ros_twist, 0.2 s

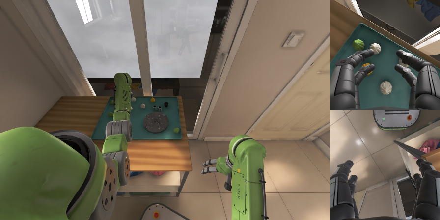R 369 -119 60, 0 0 -100, 0 100 0, 126, tips 18 -74 147, 18 74 147, -18 74 147, -18 -74 147. L 621 616 82, 30 45 -84, 83 -56 -1, 45, tips 18 30 147, 18 -30 147, -18 -30 147, -18 30 147. Base. Head 25 46. Camera 106 36 668, 63 29 -72, 42 -91 0

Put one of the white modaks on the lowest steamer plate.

right_twist: {linear: {x: 0.000, y: 0.000, z: 0.000}, angular: {x: 0.00, y: 0.00, z: 0.00}}
right_gripper: {position: 0.126}
right_thumb: {thumb_x: 0.000, thumb_y: 0.000, thumb_z: 0.000}
right_index: {index_x: 0.000, index_y: 0.000, index_z: 0.000}
right_middle: {middle_x: 0.000, middle_y: 0.000, middle_z: 0.000}
right_ring: {ring_x: 0.000, ring_y: 0.000, ring_z: 0.000}
left_twist: {linear: {x: 0.197, y: -0.067, z: -0.018}, angular: {x: 0.00, y: 0.00, z: 0.00}}
left_gripper: {position: 0.045}
left_thumb: {thumb_x: 0.000, thumb_y: 0.000, thumb_z: 0.000}
left_index: {index_x: 0.000, index_y: 0.000, index_z: 0.000}
left_middle: {middle_x: 0.000, middle_y: 0.000, middle_z: 0.000}
left_ring: {ring_x: 0.000, ring_y: 0.000, ring_z: 0.000}
cmd_vel: {linear: {x: 0.000, y: 0.000}, angular: {z: 0.00}}
head: {pan: 0.00, tilt: 0.00}
